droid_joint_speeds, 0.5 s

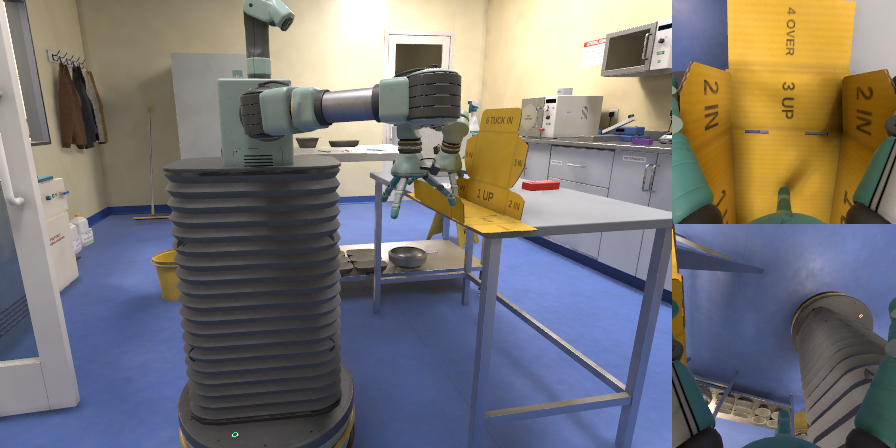R joints 95 39 -97 127 -124 101 63, 398 -150 841, 4 0 -100, -99 12 -4, 142, tips 0 -109 127, 95 55 129, -96 55 129. L joints 97 12 -112 64 -120 109 50, 601 155 830, -2 31 -95, 83 54 16, 142, tips 0 109 127, 96 -55 128, -96 -56 128. Torso joints 261. Base. Camera 82 -1144 1071, 12 96 -25, 99 -12 -1

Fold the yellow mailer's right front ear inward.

[0.02, 0.05, -0.09, -0.71, 0.04, 0.04, -0.31, 0.00, 0.000, 0.000, 0.000, 0.000, 0.000, 0.000, 0.000, 0.000, 0.000, 0.00, 0.00, 0.00, 0.00, 0.00, 0.00, 0.00, 0.00, 0.000, 0.002, 0.001, -0.002, 0.002, 0.004, 0.002, 0.002, 0.000, 0.000, 0.000, 0.000, 0.000]
